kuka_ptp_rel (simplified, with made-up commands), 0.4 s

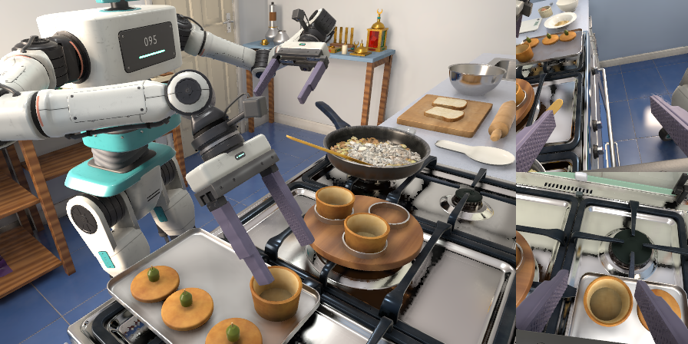R joints 86 56 -82 86 -120 67 48, 663 -398 141, 60 -15 -79, -25 -97 0, 90. L joints 58 37 -33 90 111 -94 123, 460 91 216, -17 -81 -57, -97 24 -5, 128. Torso joints 382. Base. Camera 811 -785 493, -38 80 -47, 91 42 -3

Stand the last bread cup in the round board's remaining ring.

R: PTP_REL {A1 -0.52, A2 2.05, A3 -2.62, A4 1.75, A5 -1.49, A6 -2.87, A7 2.84}
L: PTP_REL {A1 0.29, A2 0.00, A3 0.05, A4 0.16, A5 0.12, A6 -0.08, A7 0.37}
SET_torso({t1 -2.4})
